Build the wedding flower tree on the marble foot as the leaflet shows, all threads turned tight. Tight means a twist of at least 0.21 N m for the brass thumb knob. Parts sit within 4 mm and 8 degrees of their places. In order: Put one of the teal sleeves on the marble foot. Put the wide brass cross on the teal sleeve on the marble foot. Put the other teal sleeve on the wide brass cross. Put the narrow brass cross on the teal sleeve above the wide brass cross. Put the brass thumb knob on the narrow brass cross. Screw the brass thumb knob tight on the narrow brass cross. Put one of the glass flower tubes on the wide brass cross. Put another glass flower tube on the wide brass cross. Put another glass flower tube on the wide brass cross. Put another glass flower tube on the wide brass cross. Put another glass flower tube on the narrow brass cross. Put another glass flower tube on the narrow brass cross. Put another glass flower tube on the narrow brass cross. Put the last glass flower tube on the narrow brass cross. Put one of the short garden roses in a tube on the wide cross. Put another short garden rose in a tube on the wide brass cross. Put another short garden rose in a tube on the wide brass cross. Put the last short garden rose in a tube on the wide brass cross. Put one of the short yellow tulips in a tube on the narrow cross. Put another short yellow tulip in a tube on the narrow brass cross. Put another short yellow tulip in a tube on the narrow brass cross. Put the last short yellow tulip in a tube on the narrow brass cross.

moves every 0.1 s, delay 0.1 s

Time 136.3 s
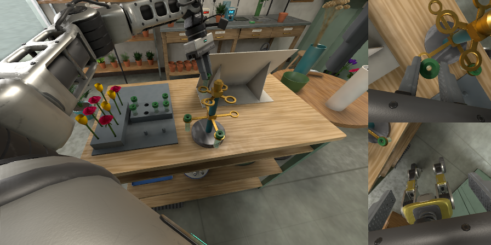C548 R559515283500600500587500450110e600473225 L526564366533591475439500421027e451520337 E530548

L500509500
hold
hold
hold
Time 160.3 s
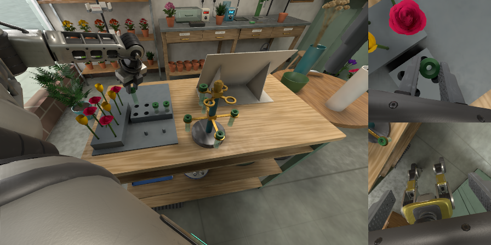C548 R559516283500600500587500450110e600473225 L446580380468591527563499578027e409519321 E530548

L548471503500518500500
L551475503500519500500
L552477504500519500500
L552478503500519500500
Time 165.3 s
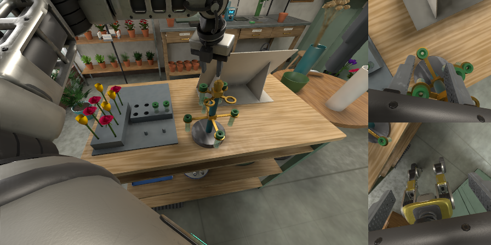C548 R559516283500600500587500450110e600473225 L523557366520593531584500446043e441508334 E530548

L459524517497514502500
L457524511497514503500e466513492
L455524506497514503500
L454523502497513503500
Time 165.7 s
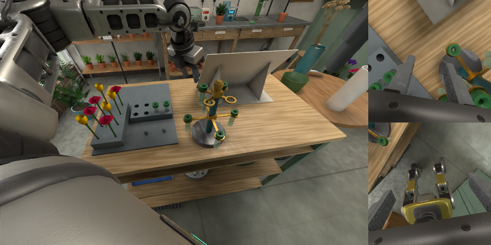C548 R559516283500600500587500450110e600473225 L504567371522595523571500430043e426514330 E530548

L454524498497513503500
L454524496498513504500
L453523495498513504500
L454522494497513504500
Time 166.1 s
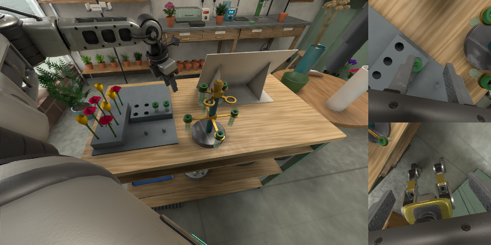C548 R559516283500600500587500450110e600473225 L484577370521597515557501418043e412520323 E530548

L457521494497512503500
L463518495498510503500
L473513496499508502500
L484508497500505502500
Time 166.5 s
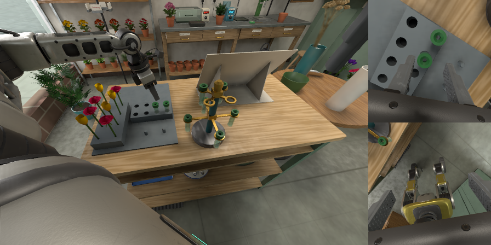C548 R559516283500600500587500450110e600473225 L469585368519598509543500410043e403524317 E530548

L493503499
hold
hold
hold
L503509502
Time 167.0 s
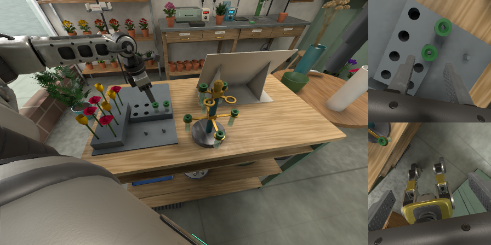C548 R559516283500600500587500450110e600473225 L467585368518598509542501409043e402524316 E530548

L505519504
L505525504
L504524503
L503518502
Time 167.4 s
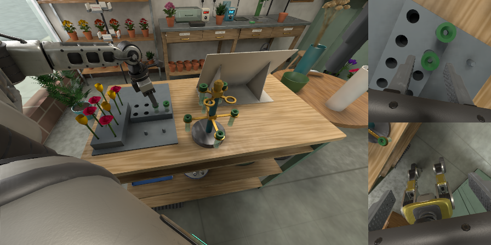C548 R559516283500600500587500450110e600473225 L469594369518598509542501409043e405526318 E530548

L502510501
L501504500
hold
L500500500
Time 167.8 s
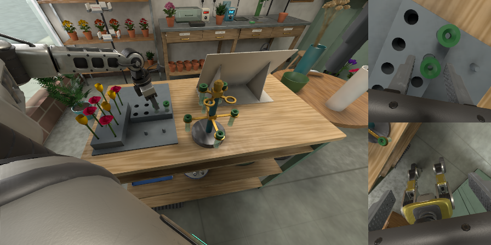C548 R559516283500600500587500450110e600473225 L469597369518598509542501409043e406526319 E530548

L500500500500500500460
L500500500500500499460
L500500500500500500472
L500500500500500500500
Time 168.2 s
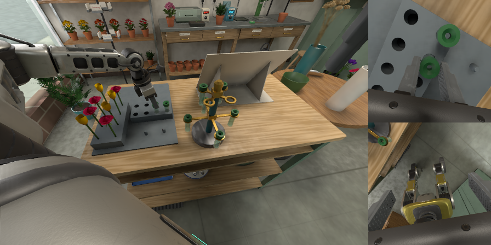C548 R559516283500600500587500450110e600473225 L469597369519598509542501409028e406526319 E530548

hold
hold
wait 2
L500490500
L500479500e499493498
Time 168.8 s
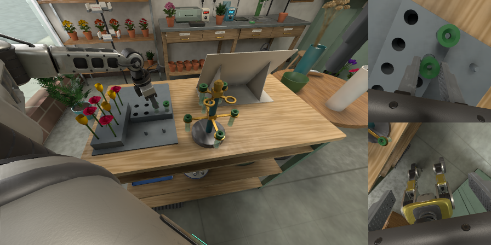C548 R559516283500600500587500450110e600473225 L469596369519598509542501409028e405526319 E530548

L501470500
L502467499
L506461496500501500500
L512455492500502500500
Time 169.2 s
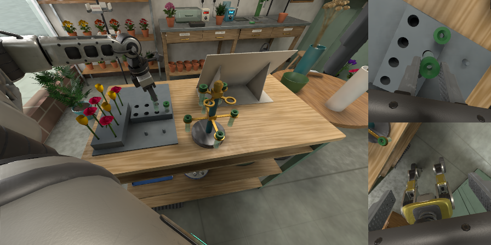C548 R559516283500600500587500450110e600473225 L471582369519598510542501409028e405524318 E530548

L521454486499503500500
L528457481499505500500
L534462477500506500500e515483510
L537466475500506500500
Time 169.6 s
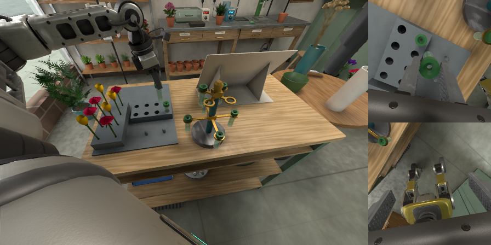C548 R559516283500600500586500450110e600473225 L480565363520598508537500407028e407520320 E530548

L539470474500506500500
L540472473500507500500
L541474472500507500500
L542474472499507500500
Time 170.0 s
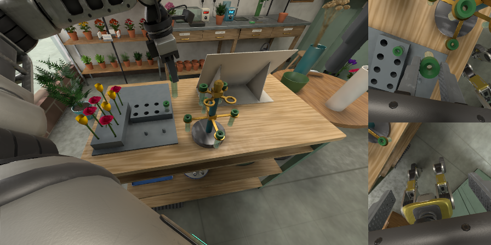C548 R559516283500600500587500450110e600473225 L498551350520598506526501404028e419511326 E530548

L542475472499507500500e534478510
L541476473500507500500e534477507
L538481474500507499500e533481505
L534487477500506499500
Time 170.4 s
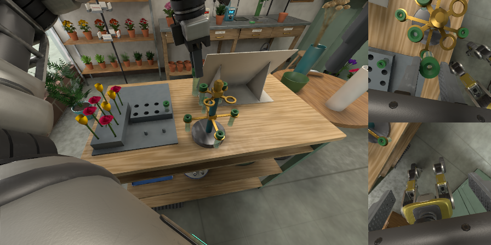C548 R559515283500600500587500450110e600473225 L516541338520598504516500401028e434501330 E530548

L523496485500504500500
L513504492500502500500
L505505497
hold
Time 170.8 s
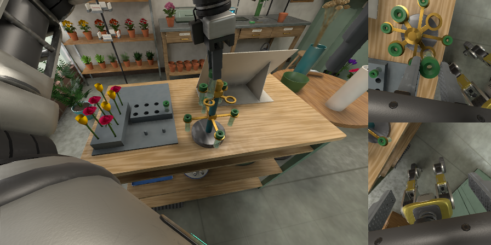C548 R559515283500600500587500450110e600473225 L523541333520598503512500401028e440500331 E530548

hold
L499505501500500499500
L498511501
L498515501
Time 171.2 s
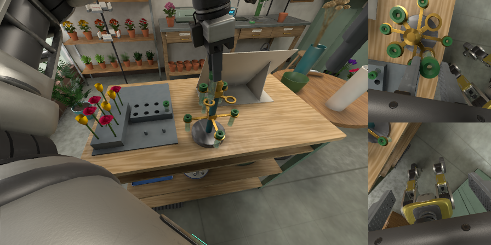C548 R559515283500600500587500450110e600473225 L522543334521598503512500401028e439501331 E530548

L500516501
L500522500
L500528500
L500529500
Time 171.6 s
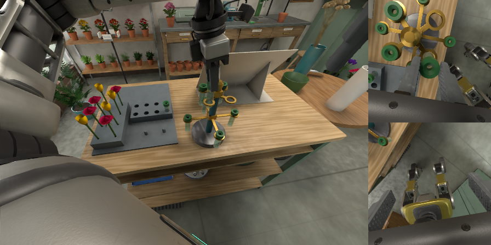C548 R559515283500600500587500450110e600473225 L522552334521598503513500401028e439505332 E530548

L500527499
L500520499
L500512500
hold
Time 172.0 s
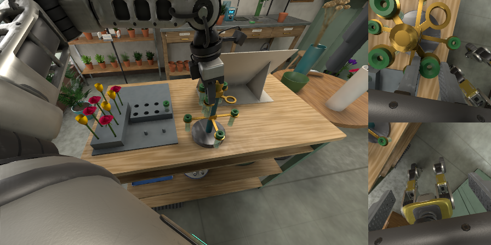C548 R559515283500600500587500450110e600473225 L522561334521598503512500401028e438509333 E530548

hold
L500500500
hold
L500500500500501500515
hold
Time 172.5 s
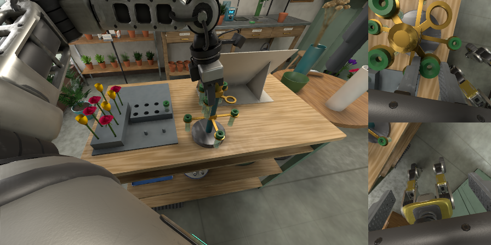C548 R559515283500600500587500450110e600473225 L522562334521598503512500401043e438509333 E530548

L500500500500500500500
hold
L499498500
L497489500
L494479501e493490496
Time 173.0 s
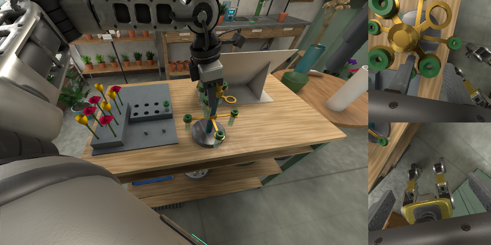C548 R559515283500600500587500450110e600473225 L522561334521598503512500401043e438508333 E530548

L485476507500503498500e483492493
L475481515500506497500
L469500524500508496500
L467519529500510496500
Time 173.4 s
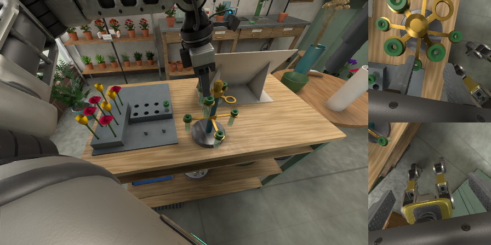C548 R559516283500600500587500450110e600473225 L514552338525597502506500400043e427509330 E530548

L467529531500511496500
L467530531500510496500
L467531531500510495500
L467531531500511495500
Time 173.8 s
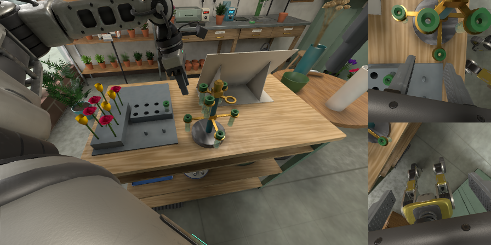C548 R559515283500600500587500450110e600473225 L500564351531595497491500400043e415519325 E530548

L467531531500511495500
L468530530499511496500
L469529529499511496500
L470527528499510496500
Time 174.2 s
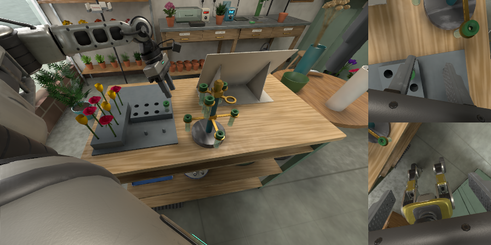C548 R559515283500600500587500450110e600473225 L486577364537593490475500403043e411525323 E530548

L476521522500507497500e502504501
L484514515500505498500
L493507507500503499500
hold
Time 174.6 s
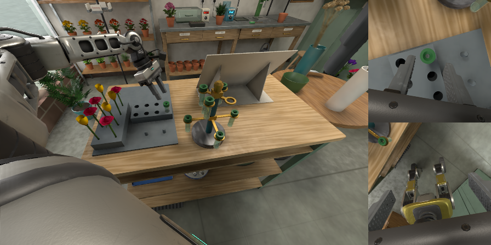C548 R559516283500600500587500450110e600473225 L477586373539591486466500406043e412527324 E530548

L500500500
hold
L500501500
L504508499
L509517497
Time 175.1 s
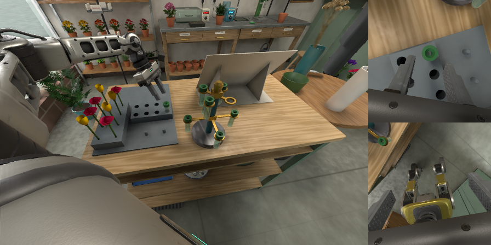C548 R559516283500600500587500450110e600473225 L477587373539591486466500406043e412527324 E530548

L511522496500501500500
L511522496
L507516497
L504510498
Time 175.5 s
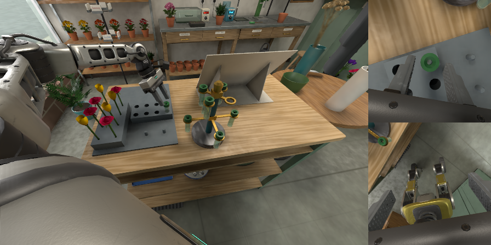C548 R559516283500600500587500450110e600473225 L482596371539591485465500406043e415530325 E530548

L502504499
L501502500
hold
L500500500500500500460
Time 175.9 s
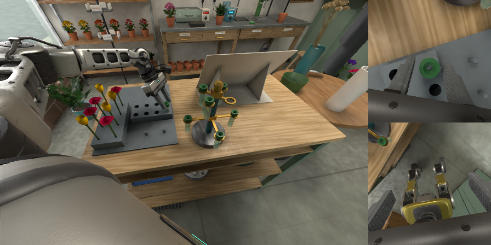C548 R559516283500600500587500450110e600473225 L482598371539591485465500406043e415530326 E530548

L500500500500500500460
L500500500500500500466
hold
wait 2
L500489500
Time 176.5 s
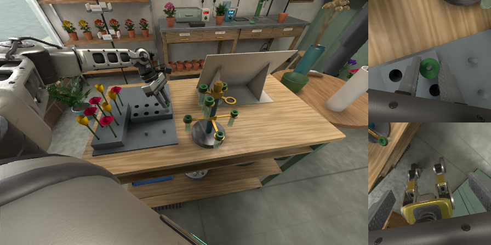C548 R559516283500600500587500450110e600473225 L482598371539591485465500406027e415530326 E530548

L500479500
L500471500
L500468500
L500461500
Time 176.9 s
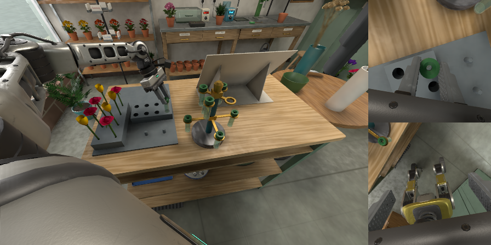C548 R559516283500600500587500450110e600473225 L482588371539591486465500406027e414528325 E530548

L502455499e499486498
L509451499e504484502
L516450498e510483505
L525454498
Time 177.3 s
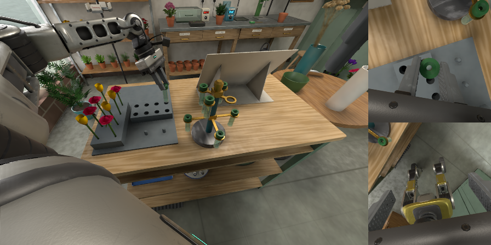C548 R558516283500600500587500450110e600473225 L485569370539591486465500406027e415521326 E530548

L533459497
L540464496500501500500
L544469495
L547473495
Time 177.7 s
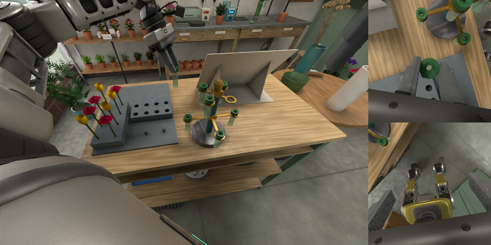C548 R559515283500600500587500450110e600473225 L499551369539591485464500407027e427514331 E530548

L549476495500501499500
L548478492
L547478488500501500500
L545477482e534483501
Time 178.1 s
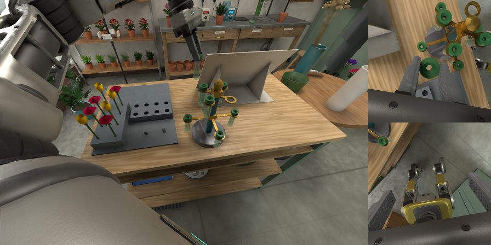C548 R559515283500600500587500450110e600473225 L519541366539591484463500407027e443508334 E530548

L541478475501501500500e528482498
L533479466
L525481459
L517489454
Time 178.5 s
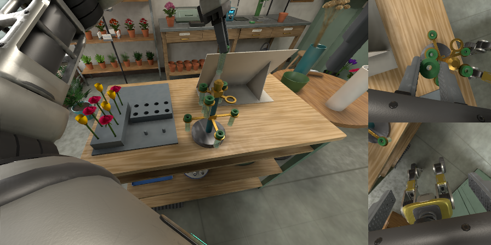C548 R559515283500600500587500450110e600473225 L536532354538591485462501407027e452501333 E530548

L511500454499501500500
L506516466
L503528481
L501527493
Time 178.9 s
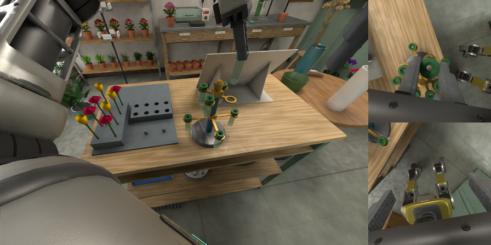C548 R559515283500600500587500450110e600473225 L540534337538591484461500408027e450502333 E530548

L500517498
L500507500
hold
hold
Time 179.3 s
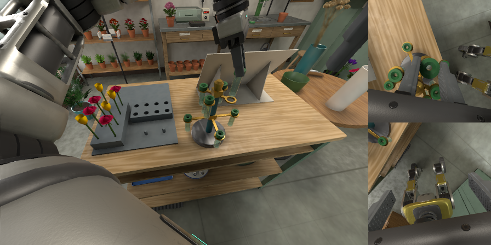C548 R559515283500600500587500450110e600473225 L540540336538591484462500408027e449504334 E530548

hold
L499505500500501499500
L499511499
L499515500
L500516500e498503501
